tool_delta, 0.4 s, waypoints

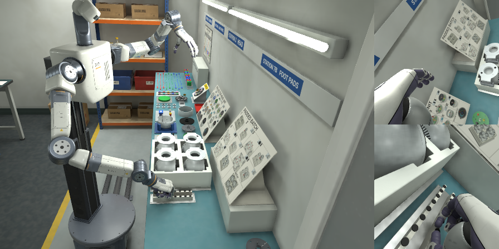R -69 904 951, 6 100 2, 96 -6 26, 1, tips 17 35 106, 19 57 108, 7 44 71, -10 40 63, -21 40 57. L -5 357 1564, 0 100 0, -81 0 59, 96, tips 15 21 118, 21 -114 119, 4 -115 121, -13 -115 117, -28 -113 96. Base. Camera 929, 2 47 88, 100 -4 0

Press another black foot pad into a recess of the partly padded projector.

R499501496501499500499t500501500i500500500m500500500r500500500l500500499 L500500500t500500500i500499499m500499499r500501500l500500500 B500500500
